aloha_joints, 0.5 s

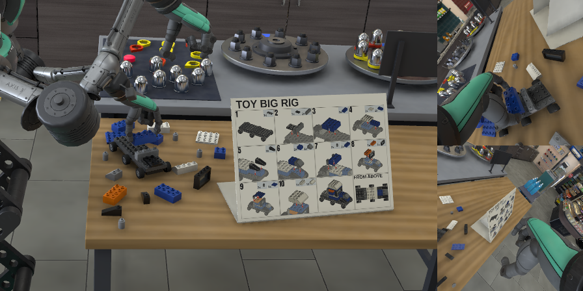R joints 79 39 -42 108 63 -101 35, 500 -131 416, 0 0 -100, 96 29 0, 36, tips 15 12 112, 15 82 114, 6 43 74, -10 40 66, -21 39 59. L joints 13 28 -35 123 -5 -97 64, 426 157 85, 1 0 -100, -89 -45 0, 39, tips 15 -10 124, 15 -82 125, 7 -45 63, -10 -43 56, -22 -42 51. Torso joints 302. Base. Camera 344 -1588 969, 14 88 -46, 99 -12 8
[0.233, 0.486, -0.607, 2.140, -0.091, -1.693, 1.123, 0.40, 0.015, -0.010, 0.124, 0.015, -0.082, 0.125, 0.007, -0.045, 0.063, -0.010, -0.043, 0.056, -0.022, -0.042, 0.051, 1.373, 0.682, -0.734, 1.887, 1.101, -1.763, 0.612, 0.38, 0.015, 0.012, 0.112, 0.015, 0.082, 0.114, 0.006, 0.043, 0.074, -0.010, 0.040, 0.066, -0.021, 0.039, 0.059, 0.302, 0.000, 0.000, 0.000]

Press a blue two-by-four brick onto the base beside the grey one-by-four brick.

[0.231, 0.479, -0.619, 2.120, -0.102, -1.683, 1.128, 0.25, 0.016, -0.034, 0.121, 0.017, -0.058, 0.121, 0.007, -0.044, 0.063, -0.010, -0.044, 0.055, -0.022, -0.042, 0.051, 1.373, 0.681, -0.734, 1.887, 1.101, -1.763, 0.612, 0.38, 0.015, 0.011, 0.112, 0.015, 0.082, 0.113, 0.006, 0.043, 0.074, -0.010, 0.041, 0.066, -0.021, 0.039, 0.059, 0.302, 0.000, 0.000, 0.000]
